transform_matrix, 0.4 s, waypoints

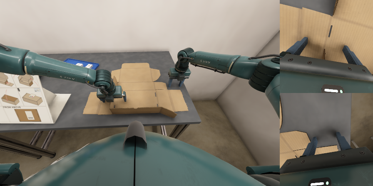R 568 -245 12, 1 0 -100, 2 -100 0, 59. L 457 129 17, 25 0 -97, 1 -100 0, 110. Base. Head -2 50. Camera 103 -3 484, 65 -2 -76, -3 -100 0
right matrix: 1.000 0.016 0.009 0.568 0.016 -1.000 -0.001 -0.245 0.009 0.001 -1.000 0.012; gripper: 0.059
left matrix: 0.967 0.012 0.253 0.457 0.012 -1.000 0.002 0.129 0.253 0.001 -0.968 0.017; gripper: 0.110
base: 0.000 0.000 0.000
head: -0.033 0.866

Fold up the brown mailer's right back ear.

right matrix: 1.000 0.017 0.006 0.571 0.017 -1.000 -0.007 -0.231 0.005 0.007 -1.000 0.010; gripper: 0.060
left matrix: 0.970 0.010 0.245 0.457 0.011 -1.000 -0.004 0.129 0.245 0.007 -0.970 0.003
